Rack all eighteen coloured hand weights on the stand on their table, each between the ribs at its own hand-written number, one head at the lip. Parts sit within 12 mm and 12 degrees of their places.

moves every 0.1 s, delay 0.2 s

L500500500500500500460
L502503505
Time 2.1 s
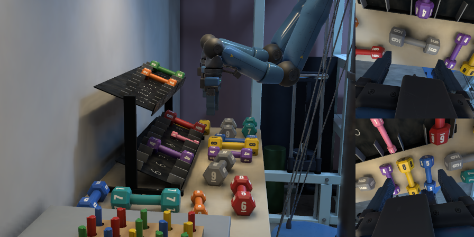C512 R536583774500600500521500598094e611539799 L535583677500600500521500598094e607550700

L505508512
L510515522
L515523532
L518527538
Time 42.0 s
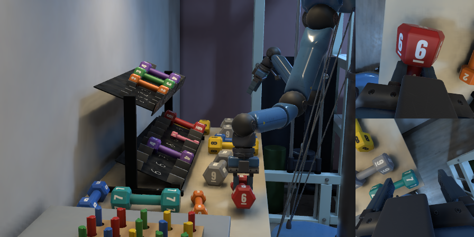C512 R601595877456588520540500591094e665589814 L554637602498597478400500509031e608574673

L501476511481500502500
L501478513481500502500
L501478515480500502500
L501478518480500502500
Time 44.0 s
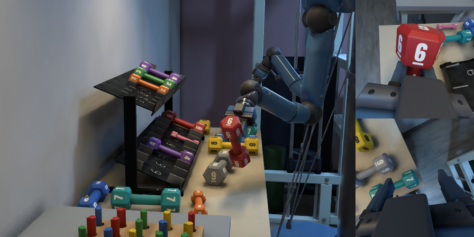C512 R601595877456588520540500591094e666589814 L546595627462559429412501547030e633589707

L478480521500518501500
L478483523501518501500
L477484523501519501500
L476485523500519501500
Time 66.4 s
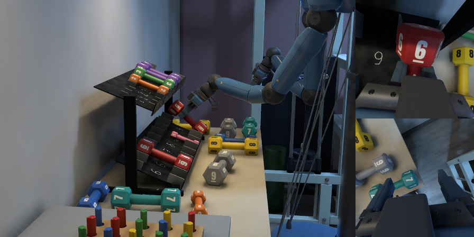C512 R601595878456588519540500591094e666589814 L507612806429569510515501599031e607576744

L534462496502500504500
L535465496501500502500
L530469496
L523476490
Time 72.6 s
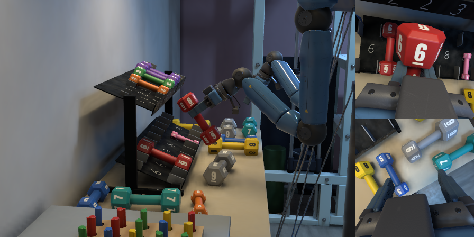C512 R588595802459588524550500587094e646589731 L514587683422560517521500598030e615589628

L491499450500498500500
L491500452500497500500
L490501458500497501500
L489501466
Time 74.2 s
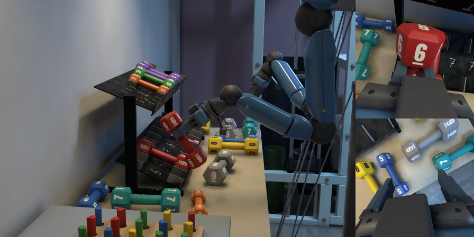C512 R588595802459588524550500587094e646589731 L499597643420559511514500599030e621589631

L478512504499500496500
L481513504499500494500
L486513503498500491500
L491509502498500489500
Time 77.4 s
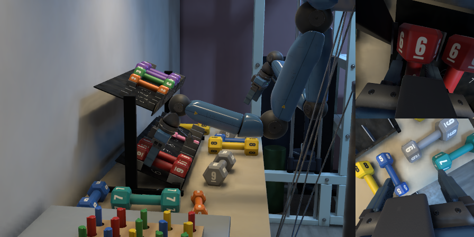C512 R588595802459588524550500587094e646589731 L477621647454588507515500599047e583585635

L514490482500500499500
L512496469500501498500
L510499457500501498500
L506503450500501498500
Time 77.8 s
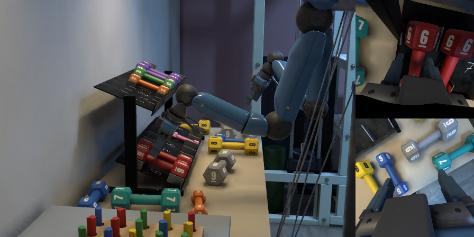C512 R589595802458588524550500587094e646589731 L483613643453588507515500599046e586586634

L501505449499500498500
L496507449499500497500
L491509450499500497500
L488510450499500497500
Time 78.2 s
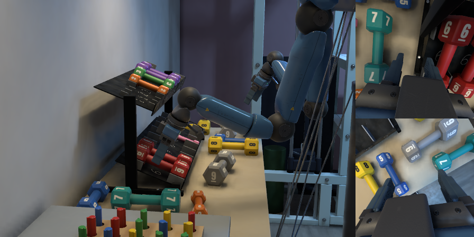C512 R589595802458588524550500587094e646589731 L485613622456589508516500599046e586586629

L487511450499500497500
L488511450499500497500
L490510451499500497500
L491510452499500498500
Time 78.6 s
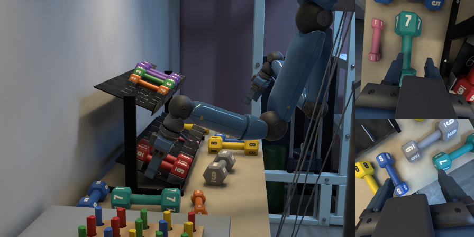C512 R589595802458588524550500587094e646589731 L480618600460591507517499599046e578583621

L492509456499500498500
L494507466499500498500
L496504477
L498501489
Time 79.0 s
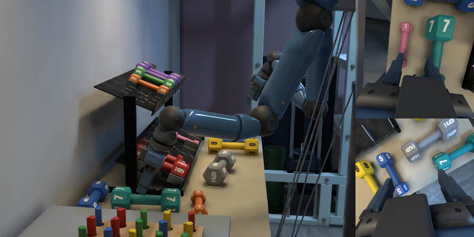C512 R589595802458588524550500587094e646589731 L476623578464593507517500598046e568576611

hold
hold
L500500500
hold
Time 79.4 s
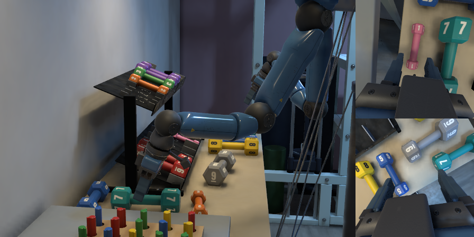C512 R589595802458588524550500587094e646589731 L475624572465593506517500598046e566574607

L499501500
L497506501
L495513502500500499500
L492523502
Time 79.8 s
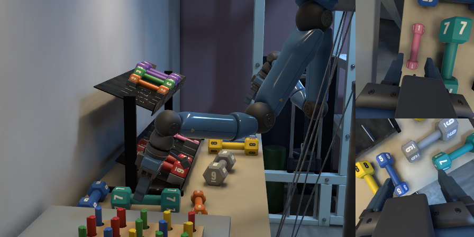C512 R589595802458588524550500587094e646589731 L475625572465593506517500599046e566574607

L489530502
L489529502
L491525502
L493519501
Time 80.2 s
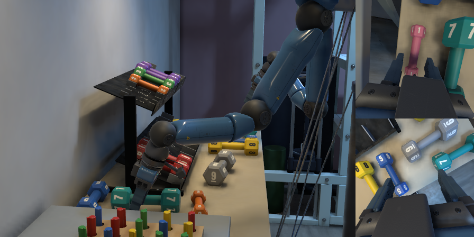C512 R589595802458588524550500587094e646589731 L471634573466594506517500598046e562571606

L495513501
L497506501
hold
hold
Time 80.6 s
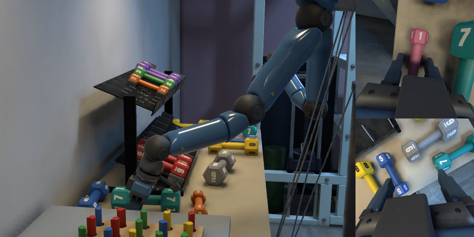C512 R589595802458588524550500587094e646589731 L468643574466594506517500599046e557567605

L501500500500499500460
L501500500500499500460
L500499500500500500460
L500499500500500500460
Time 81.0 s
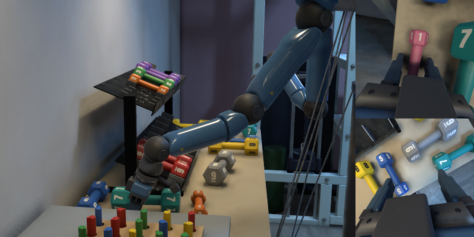C512 R589595802458588524550500587094e646589731 L468644574466594506517500599046e557567605

L500500500500500500472
L500500500
hold
hold
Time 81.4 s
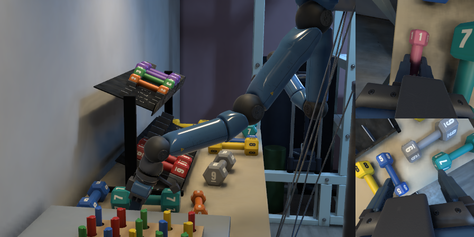C512 R589595802458588524550500587094e646589731 L468644574466594506517500599021e557567605

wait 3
L500493500
L500485500
L499473500
L501464502
L501455508500500502500
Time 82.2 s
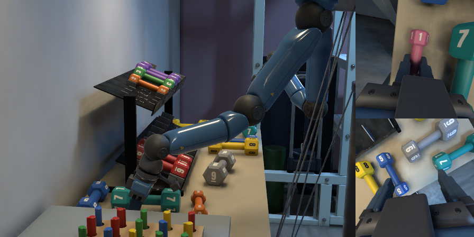C512 R588595802459588524550500587094e646589731 L468641574466594506517500599021e558568605

L500450513500500503500
L501450519501500504500
L501451523501500504500
L501451525501499505500
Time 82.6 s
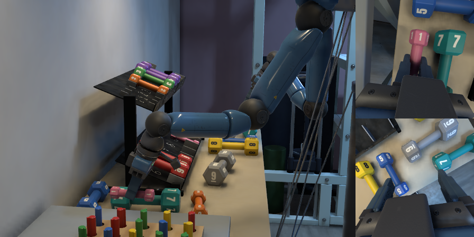C512 R588595802458588524550500587094e646589731 L468623577464593506516500599021e561571608

L501451525501499506500
L502452526501500506500
L501451527501500506500
L501451527502499506500
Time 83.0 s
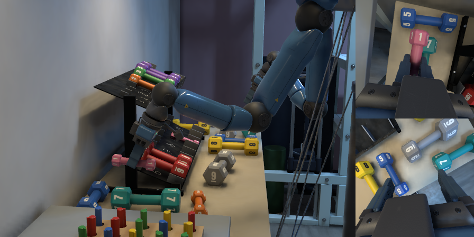C512 R588595802459588524550500587094e646589731 L469602587457590506515500599021e564574613

L501452527502499506500
L501453528501500506500
L501453529501500506500
L501454532501500506500
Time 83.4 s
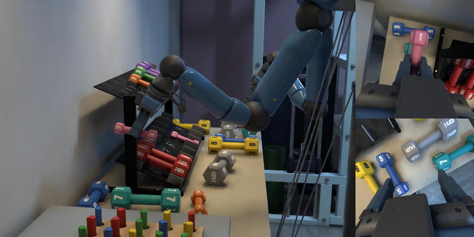C512 R588595802459588524550500587094e646589731 L469582599449586507514500599021e563574616

L501457535501500506500
L501462539501500506500
L501467543501500506500
L502475546500500505500
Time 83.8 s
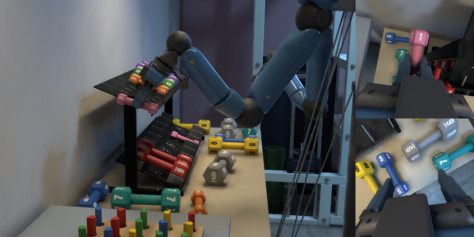C512 R588595802459588524550500587094e646589731 L470563613442581508514500599021e558572620

L502482549500501504500
L501490550501501503500
L501497547501501502500
L502501536
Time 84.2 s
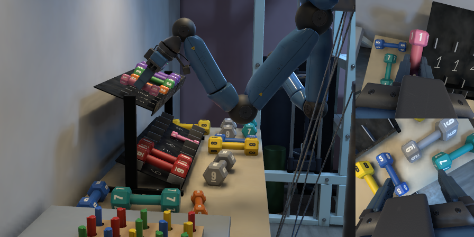C512 R588595802459588524550500587094e646589731 L470552633436577508514501599021e555571630

L502501523
L501500511
hold
L501499500
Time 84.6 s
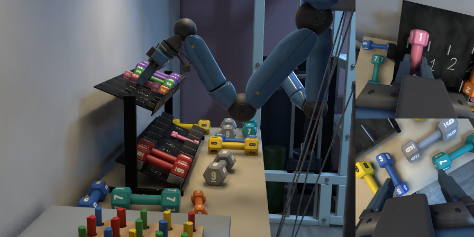C512 R588595802459588524550500587094e646589731 L470552649435575509514500599021e556572638

hold
L501498500500500501500
hold
L500501500
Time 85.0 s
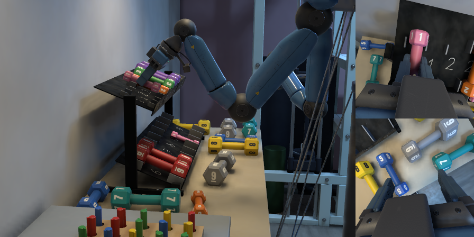C512 R588595802458588524550500587094e646589731 L470552650435575510515500599021e557572639

L499506500
L498512501500500501500
L497517501
L498518501
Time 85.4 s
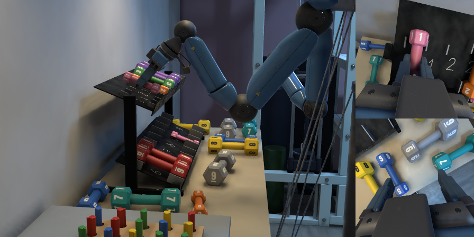C512 R588595802458588524550500587094e646589731 L470554650435575510515500599021e558572638

L499515500
L499512500
L499508500
L500505500
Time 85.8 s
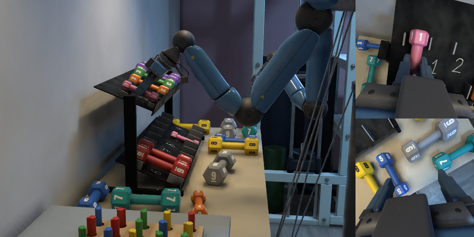C512 R588595802459588524550500587094e646589731 L469562650434575510515500599021e562576638

hold
L500500500
hold
hold
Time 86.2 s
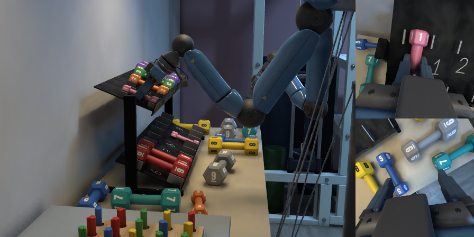C512 R589595802458588524550500587094e646589731 L468565650434575510515500599021e564576638

L499501500500500501517
hold
hold
hold
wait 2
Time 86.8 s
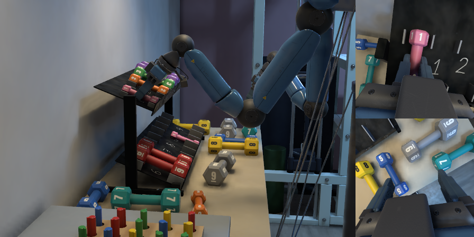C512 R589595802458588524550500587094e646589731 L468565650434575510515500599025e564576638

hold
hold
hold
hold
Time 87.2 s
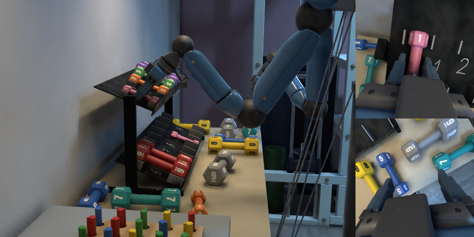C512 R589595802458588524550500587094e646589731 L468565650434574510515500599038e564577638

L499501500
L499501500
hold
L500500500
hold
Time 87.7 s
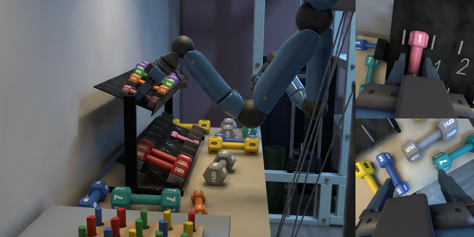C512 R589595802458588524550500587094e646589731 L468565650434574510515500599038e564577638

hold
L503496499
L508491499
L513485498
L517481497
L515481492
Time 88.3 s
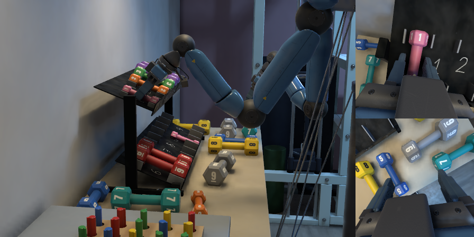C512 R588595802458588524550500587094e646589731 L469564650434574510515500599038e564577638

L509486485500500499520
L502494472500500497500
L497501459499499495500
L496512454499499493500
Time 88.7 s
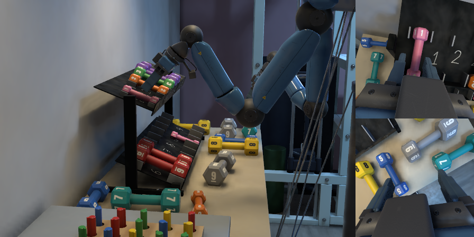C512 R589595802458588524550500587094e646589731 L475556646434574510515500599038e562576636

L497524455499499492500
L498533460499499491500
L500540467499499490500
L501545472498499490500
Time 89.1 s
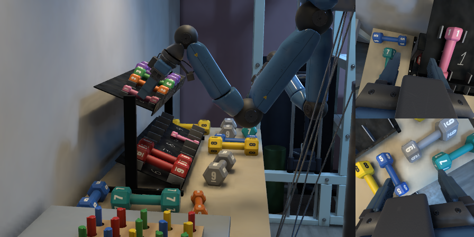C512 R588595802458588524550500587094e646589731 L474561627442581508514500599058e560574628

L501547476498499490500
L500548479499499490500
L501549480499499490500
L501549480498499489500
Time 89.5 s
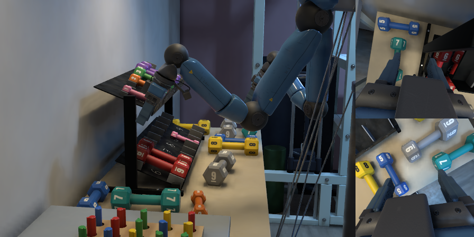C512 R589595802458588524550500587094e646589731 L474581614455589506512500599058e564576623

L500548479498499489500
L499546480499499490500
L499543480499499490500
L499534484499499492500
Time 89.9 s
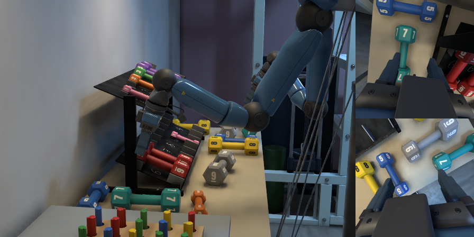C512 R589595802458588524550500587094e646589731 L474603605470595504511500599058e564576621

L500525489499499495500
L500513494499500497500
hold
hold
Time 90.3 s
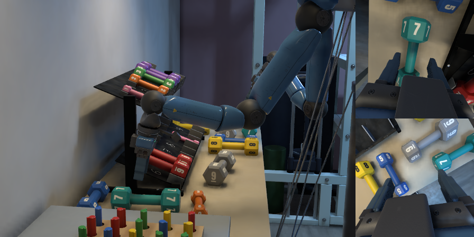C512 R588595802458588524550500587094e646589731 L473619598482598502510499600058e560573618

L500499500
L500500500
L500502500
L499509500
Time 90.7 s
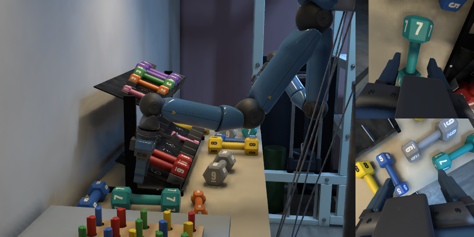C512 R589595802458588524550500587094e646589731 L473620598483599502510500599058e560573618

L498517500
L496527500499499500500
L494533500
L493531501500500501500
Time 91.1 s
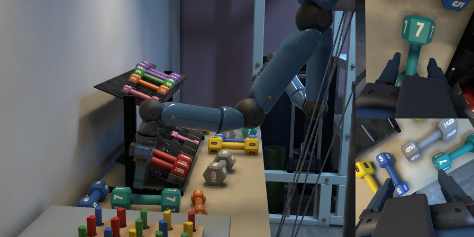C512 R589595802458588524550500587094e646589731 L473626598483599502510500600058e559573618

L494525501
L495519500
L495512500
L497505501
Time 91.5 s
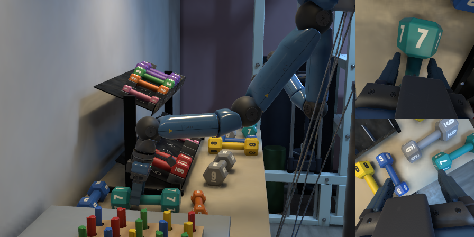C512 R588595802458588524550500587094e646589731 L470639598483599501510500600058e557571618

hold
hold
L501500500500500500460
L501500499500500500460
L500499499500500500460
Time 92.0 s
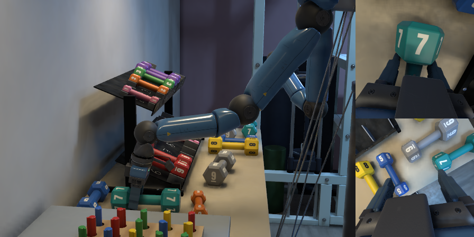C512 R589595802458588524550500587094e646589731 L469641598483598501510500600058e555569617

L500499500
hold
L499500500500500500460
L499500500500500500490
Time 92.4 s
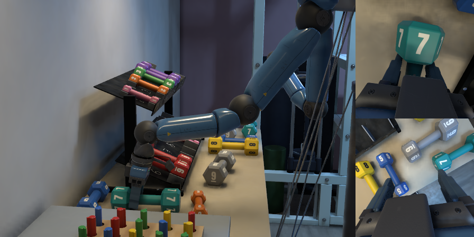C512 R589595802458588524550500587094e646589731 L469641598483599501510500600044e555569617

L499500500500500500490
L499500500500500500490
hold
hold
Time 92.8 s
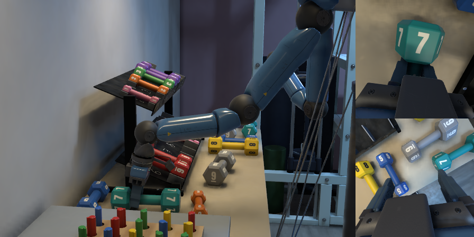C512 R589595802458588524550500587094e646589731 L469641598483599501509500600031e555569617

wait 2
L499495500
L500490500500500501500
L500486500500500505500
L501481500501500509500
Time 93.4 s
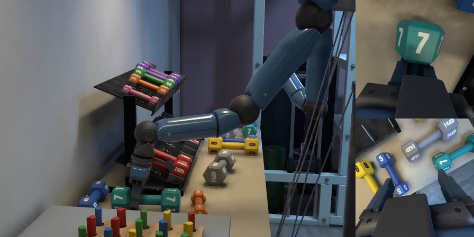C512 R588595802459588524550500587094e646589731 L469641598483599501509500600031e555570617

L503475500501500515500
L505472499501500519500
L508467499502500519500
L510469499501500519500
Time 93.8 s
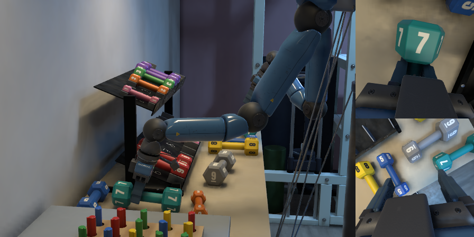C512 R588595802459588524550500587094e646589732 L470637598469595503510500600031e563575619

L512471499501500519500
L513474499502500518500
L513477499501500517500
L514479499501500515500
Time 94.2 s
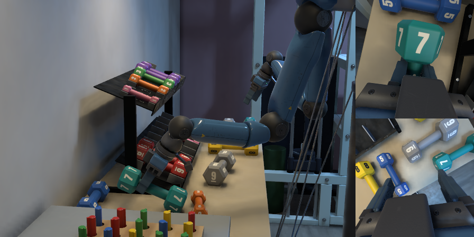C512 R588595802459588524550500587094e646589732 L474628598444582506510500600031e581584622

L519477498501499513500
L524472498501499512500
L527470498501500511500
L525469498500500510500
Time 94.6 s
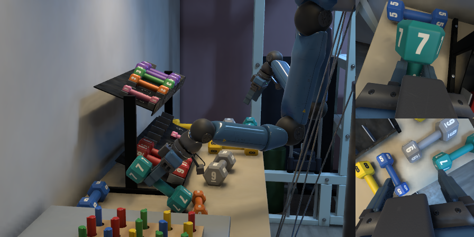C512 R588595802459588524550500587094e646589731 L480621597427568507509500600031e595588625

L517468499500500507500
L509466500500500504500
L505463504
L507459511
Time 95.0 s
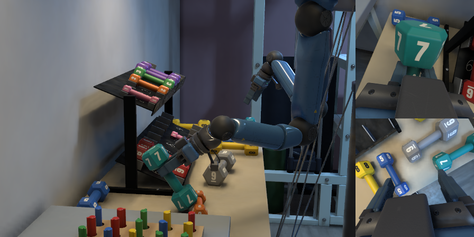C512 R588595802459588524550500587094e646589731 L489612596420560508509499600031e606589630

L512459524
L517462535499501501500
L520468544
L520470548499501501500
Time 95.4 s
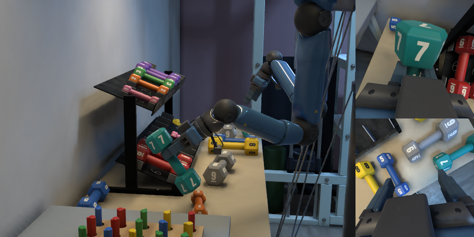C512 R588595801459588524550499587094e646589731 L493601603420560508509500600031e608589631

L520475550500502501500
L520477550500502501500
L519480551
L518482552500501501500
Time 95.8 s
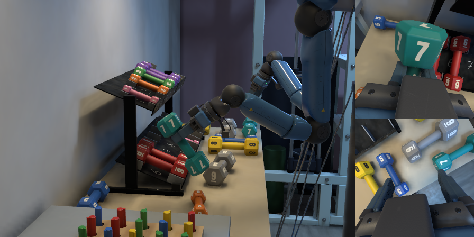C512 R588595802459588524550500587094e646589731 L500593624421561509511500599031e618589634

L517484553
L515486553500501500500
L512487553
L510489553500501501500
